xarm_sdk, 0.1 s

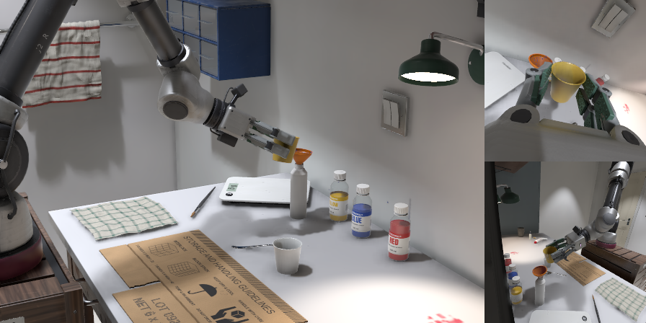R 898 49 203, 86 -21 -46, -16 -97 16, 56. Camera 150 -1327 667, 41 86 -31, 90 -43 -1
arm.set_servo_cartesian([898.4, 49.1, 202.8, 160.9, -60.6, 7.7])
arm.set_gripper_position(422)

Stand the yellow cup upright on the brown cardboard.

arm.set_servo_cartesian([880.4, 42.8, 198.7, 166.3, -67.9, -4.0])
arm.set_gripper_position(410)
